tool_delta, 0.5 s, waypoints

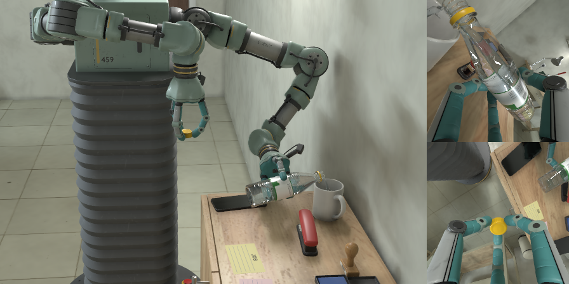R -63 554 1424, 0 100 0, 60 0 -80, 26, tips 0 -21 145, 19 11 146, -18 11 146. L 196 723 1441, 15 19 -97, -9 -97 -20, 43, tips 0 46 147, 9 -19 141, -10 -19 141. Camera 815, 0 38 93, 100 -1 0

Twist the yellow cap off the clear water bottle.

R500500500500500500485t501508496i489493495m508496497 L499507499499499492485t500479496i502512500m497512499
